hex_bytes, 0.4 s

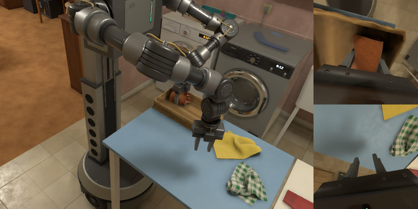R 244 740 680, 0 100 0, 100 0 -7, 40. L 207 878 1163, 0 100 0, 64 -1 77, 56. Base. Camera 903, 5 62 78, 100 -9 0

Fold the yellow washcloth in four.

800800800800800800A2C8027FB52C8008008007CC800800800
